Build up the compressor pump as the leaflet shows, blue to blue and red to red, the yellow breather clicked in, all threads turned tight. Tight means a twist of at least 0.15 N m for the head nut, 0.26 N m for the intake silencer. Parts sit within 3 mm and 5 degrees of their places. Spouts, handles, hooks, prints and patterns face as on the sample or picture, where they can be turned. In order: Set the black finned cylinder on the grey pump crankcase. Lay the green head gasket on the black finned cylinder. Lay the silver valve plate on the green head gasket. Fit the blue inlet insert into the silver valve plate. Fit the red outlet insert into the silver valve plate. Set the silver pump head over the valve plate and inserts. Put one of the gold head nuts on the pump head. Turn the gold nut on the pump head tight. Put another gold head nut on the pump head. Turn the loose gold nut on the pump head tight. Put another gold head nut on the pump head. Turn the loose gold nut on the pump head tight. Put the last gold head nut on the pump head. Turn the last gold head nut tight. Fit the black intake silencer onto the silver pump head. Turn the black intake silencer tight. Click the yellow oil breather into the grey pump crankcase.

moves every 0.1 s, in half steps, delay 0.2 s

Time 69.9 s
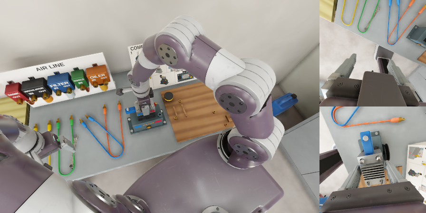C561 R482683349500600500471500596070e512567327 L416650283500600500585500553094e452537259

R503450500
R504434499
R517436500500488500460
R535452504500468500500
R555470510500448500500
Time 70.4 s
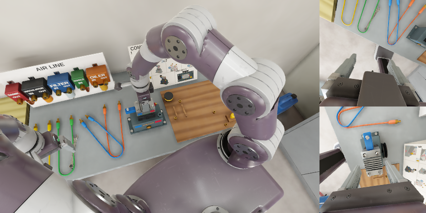C561 R483672349500600500470500595070e516560324 L416650283500600500585500553094e452537259

R569488512499434499500
R576498511499428499500
R578504509499426499500
R578510509499424499500
R575522509499424499500
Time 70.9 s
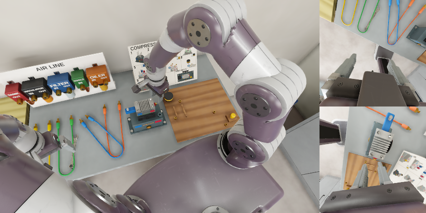C561 R499667352500600500425500566030e526552324 L416650283500600500585500553094e452537259

R571530511500426500500
R569534509500426500500
R569536509500426500500
R571536508500424500500
R571536508501424499500
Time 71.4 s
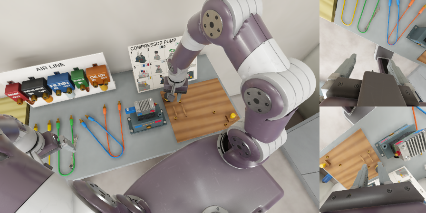C561 R518674355499600500400499501030e535553330 L416650283500600500585500553094e452537259

R571536511501426499500
R569536509500426500500
R569536509500426500500
R569536509501426499500
R572536509501424499500
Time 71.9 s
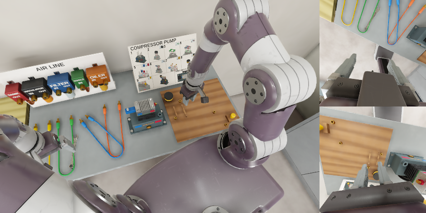C561 R537684358499600499424499435030e544559339 L416650283500600500585500553094e452537259

R571534511501424499500
R571534511500426500500
R569536509500426500500e552534521 Le499500499
R571536511503424500500e554536517
R569534509503424500500e554534519
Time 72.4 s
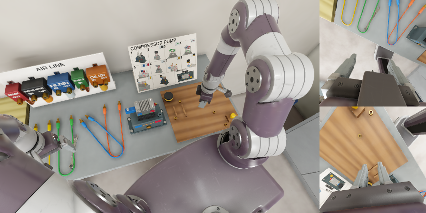C561 R555693361500600499484499401030e556567347 L416649283500600500585500553094e452537259

R569534509500426500500e554536519
R569538509500428500500e554538514 Le497498503
R564540509501432499500e551540511
R548540508503448500500e541540512
R525538503501472501500
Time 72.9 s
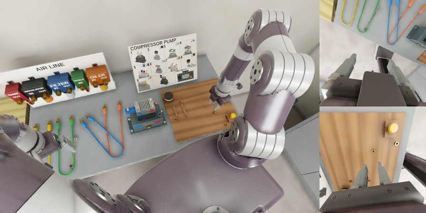C561 R574704364500600499551499414030e571576352 L416649283500600500585500553094e452537259

R510526501
hold
R500502497501500499500
R500500497
hold
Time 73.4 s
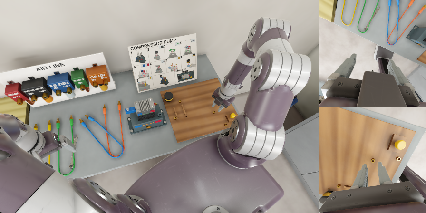C561 R579711365500600500566500425030e577584355 L416649283499600500585500553094e452537259

hold
hold
R500516497
R500534497500498500500
R500542497
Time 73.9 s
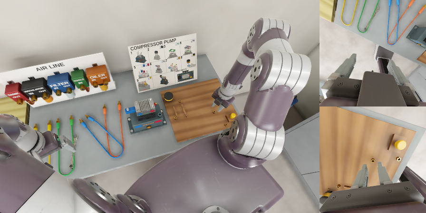C561 R579711366500600500566500425030e577585355 L416649283499600500585500553094e452537259

R500542497
R500536497
R501526499501498499500
R501514499
hold
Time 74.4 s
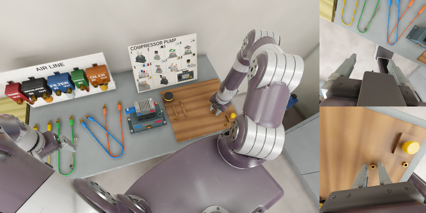C561 R578723365500600499567500426030e577595357 L416649283499600500585500553094e452537259

hold
R500498497500500500470
R500498497
hold
hold
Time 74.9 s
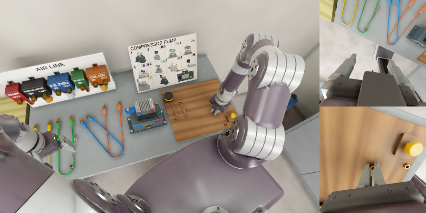C561 R578724365500600500567500426012e577597355 L416649283499600500585500553094e452537259

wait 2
R501480499
R499460499e500460506 Le501500501
R491444497500498500500e494444506 Le501500499
R480436494500494500500
R456438493500484500500
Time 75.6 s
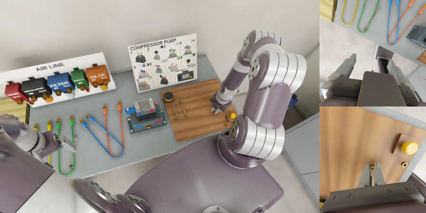C561 R578720365500600500567500426012e577593355 L416649283499600500585501553094e452537259

R431444491500476500500
R415448489500470500500
R408450488499468501500
R405452485499466501500
R407454486499466501500
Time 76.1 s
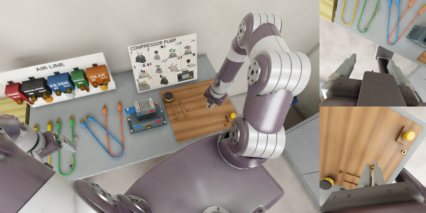C561 R565704364501600501579500438012e565577352 L416649283499600500585501553094e452538259

R407454486499466501500
R407454486499466501500
R407452486499466501500
R407452489499468501500
R407452489500468503500
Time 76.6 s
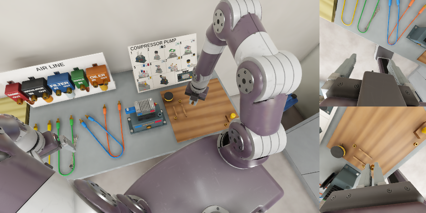C561 R540691362501600500594499466012e545565347 L416649283499600500585501553094e452538259

R407452489500466503500
R407450489499466501500e476486476 Le493494504
R407450492499466501500
R407450492500466500500
R411454491500468500500
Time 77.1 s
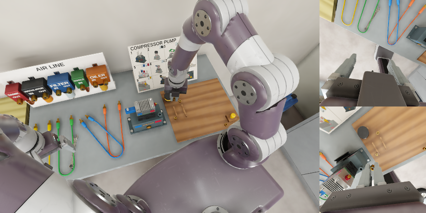C561 R515678359500600500600500496012e531557336 L416650283500600500585500553094e452537259

R421458492499472501500
R435468492499476501500
R458488495499484501500
R477506497500492503500
R490508499501496501500
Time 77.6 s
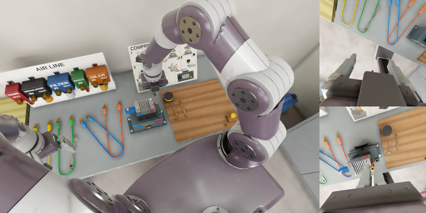C561 R492667357501600500597499523012e523554328 L416650283500600500585500553094e452537259

R499502499
hold
hold
hold
hold
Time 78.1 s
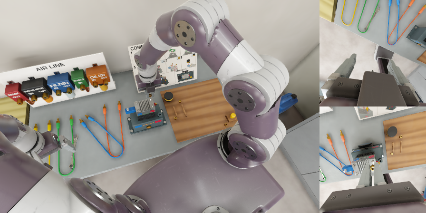C561 R489668356500600500596500527012e521555328 L416650283500600500585500553094e452537259

R503498500
hold
R503498500
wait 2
R503512500499500501500
R503522500
R503524500
R504520499
R503516497
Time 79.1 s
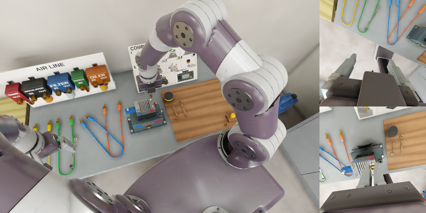C561 R489671357500600500596500527012e520557329 L416650283500600500585500553094e452537259

R503510497
R501508499
R503508500500506500500
R503504500500540500500
R501500499500578500500
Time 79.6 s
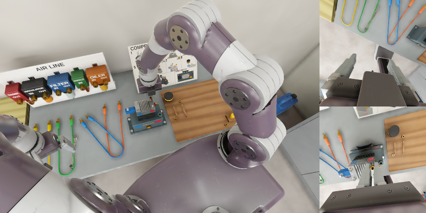C561 R489675357500600500596500527012e519560330 L416650283500600500585500553094e452537259

R501498499500600500500
R501498499500608500500
R501498499500610500500
R501498499501610499500
R501498499501610499500
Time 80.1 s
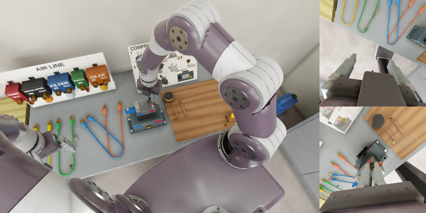C561 R490676357500600500591500458012e518560331 L416649283500600500585500553094e452537259

R501498499501610501500
R501498499501610501500
R500498500501612499500
R500498500501612499500
R500498500501610501500
